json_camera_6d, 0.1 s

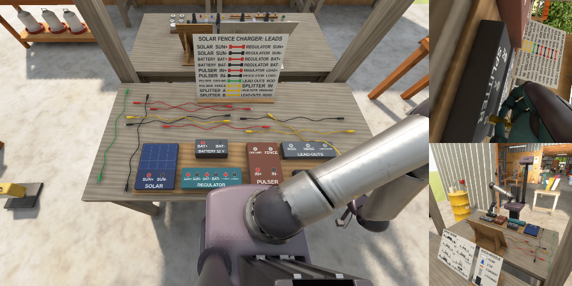R 499 124 755, 52 -28 80, -78 -54 32, 1, tips 17 35 107, 19 57 108, 7 45 63, -10 43 56, -22 42 51. Base. Head 0 62. Camera 1643, 0 -47 -88
{"arm": {"position": [0.499, 0.124, 0.755], "rotation": [-0.345, 0.793, 0.503, -0.779, -0.541, 0.318], "gripper": 0.001, "thumb": [0.017, 0.035, 0.107], "index": [0.019, 0.057, 0.108], "middle": [0.007, 0.045, 0.063], "ring": [-0.010, 0.043, 0.056], "little": [-0.022, 0.042, 0.051]}, "base": [0.000, 0.000, 0.000], "head": [-0.001, 1.081]}

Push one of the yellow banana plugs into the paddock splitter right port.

{"arm": {"position": [0.500, 0.127, 0.761], "rotation": [-0.346, 0.794, 0.500, -0.778, -0.540, 0.320], "gripper": 0.000, "thumb": [0.021, 0.058, 0.091], "index": [0.024, 0.033, 0.087], "middle": [0.007, 0.045, 0.063], "ring": [-0.010, 0.043, 0.056], "little": [-0.022, 0.042, 0.051]}, "base": [0.000, 0.000, 0.000], "head": [-0.001, 1.081]}
